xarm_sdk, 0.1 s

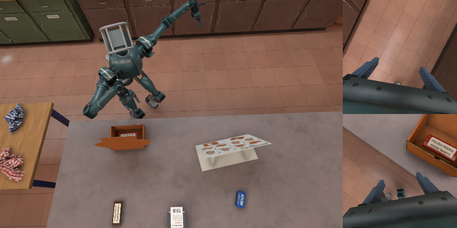R 378 -247 151, 41 1 -91, 1 -100 0, 85. L 214 735 189, 17 25 -95, 84 -54 1, 110. Base. Camera 1066 -510 1414, -31 29 -91, 74 67 -4
right.set_servo_cartesian([378.2, -247.4, 151.4, -179.7, -24.4, 0.3])
right.set_gripper_position(655)
left.set_servo_cartesian([214.4, 734.8, 188.6, 179.4, -17.3, 57.6])
left.set_gripper_position(850)
base.move(0.0, 0.0, 0.0)

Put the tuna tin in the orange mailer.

right.set_servo_cartesian([378.5, -247.9, 151.1, -179.7, -24.4, 0.3])
left.set_servo_cartesian([214.5, 734.7, 188.6, 179.4, -17.4, 57.6])
base.move(30.3, 34.2, -4.5)
